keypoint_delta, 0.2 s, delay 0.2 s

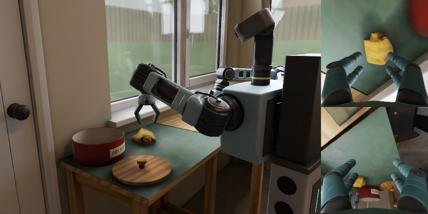R 234 345 1201, -33 93 -16, 42 -1 -91, 80, tips 18 -48 131, 19 48 131, -19 48 131, -19 -48 131. L -67 357 1201, 1 100 -1, -100 1 -6, 55, tips 18 36 131, 19 -36 131, -19 -36 131, -19 36 131. Base. Camera 466, 0 24 97, 100 1 0

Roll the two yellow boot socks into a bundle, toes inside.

R501500499497499505501499496t500499500i500500500m500500500r500500500 L499504500492500497509500501t500505500i500495500m500494500r500506500
